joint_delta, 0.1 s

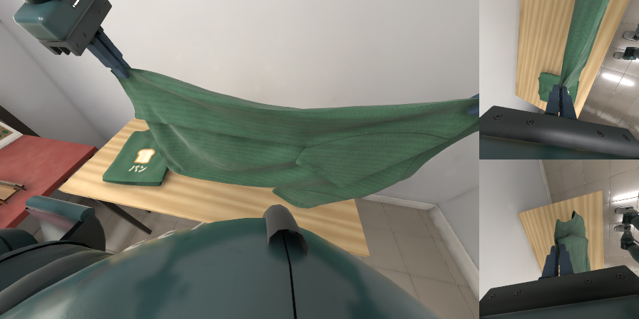R joints 110 68 -68 120 -81 107 -38, 390 -291 495, 39 1 -92, -92 -1 -39, 5. L joints 118 72 -77 117 101 -105 -42, 392 318 495, 38 -1 -93, -93 -2 -38, 4. Torso joints 500. Base. Head 12 50. Camera 105 16 623, 63 13 -77, 21 -98 0

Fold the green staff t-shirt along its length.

R521512520522507509509501 L519514522521508492509496 B500500500 E499499
